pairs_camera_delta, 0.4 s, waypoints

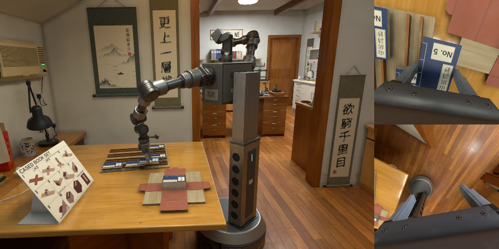R 357 -472 2323, 2 97 25, 72 -19 67, 110. L -251 227 1635, 19 95 25, 8 24 -97, 84. Base. Camera 706, -2 -97 -25

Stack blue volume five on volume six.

R: position x=+0 y=+0 z=+0 | L: position x=+88 y=+13 z=-120 rotation rx=+0.3 ry=+1.9 rz=-0.1 grip=-3 | base forward=+0 left=+0 turn_left=+0.0
